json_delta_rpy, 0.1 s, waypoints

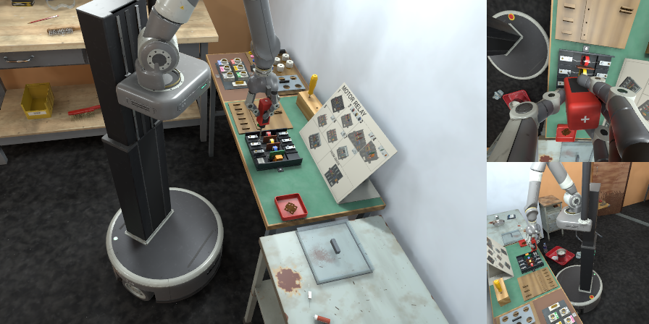R 325 257 217, 4 6 -100, 70 71 7, 35, tips 0 -14 178, 30 24 182, 0 45 182, -30 8 176. Base. Camera 702 -803 1081, -26 65 -72, 89 45 9

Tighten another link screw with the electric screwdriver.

{"arm": {"position": {"x": -0.2, "y": 0.1, "z": -2.8}, "rotation": {"roll": -0.2, "pitch": 0.1, "yaw": -0.1}, "grip": 0.13, "thumb": {"thumb_x": 0.0, "thumb_y": 20.2, "thumb_z": -8.7}, "index": {"index_x": -1.0, "index_y": -3.2, "index_z": -1.1}, "middle": {"middle_x": 0.0, "middle_y": -30.1, "middle_z": -5.9}, "ring": {"ring_x": 0.0, "ring_y": -8.1, "ring_z": -2.6}}, "base": {"forward": -0.1, "left": 0.0, "turn_left": 0.0}}
